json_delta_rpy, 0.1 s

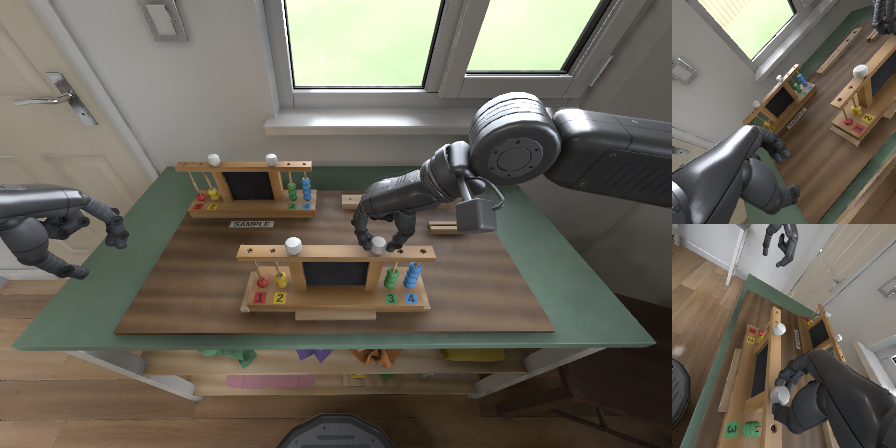R 411 -72 180, -1 0 -100, 39 92 -1, 20, tips 13 29 124, 24 64 126, 6 64 125, -10 41 60, -21 40 54. L 356 329 224, 0 0 -100, -97 26 0, 37, tips 15 -20 124, 24 -72 125, 6 -73 125, -10 -40 66, -22 -39 59. Base. Head 0 37. Camera 157 1 490, 69 0 -72, 0 -100 0

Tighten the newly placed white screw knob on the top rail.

{"right": {"rotation": {"roll": 0.2, "pitch": 0.0, "yaw": -8.8}, "grip": 0.05, "ring": {"ring_x": 0.9, "ring_y": 1.0, "ring_z": -1.5}, "little": {"little_x": 0.3, "little_y": -0.3, "little_z": -1.3}}}
